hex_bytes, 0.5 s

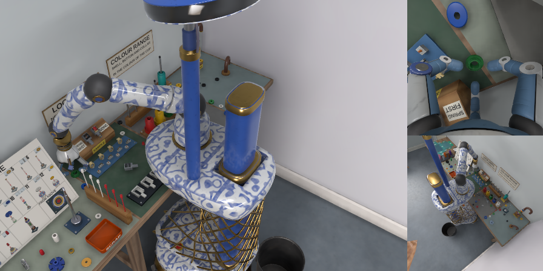R -558 1344 1091, 0 100 0, -99 0 14, 48, tips 0 -32 132, 28 16 133, -27 16 133. Base. Camera 1376, 0 72 69, 100 0 0

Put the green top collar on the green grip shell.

7F37F58D380080081DAA4800800800800800800800800800800800800
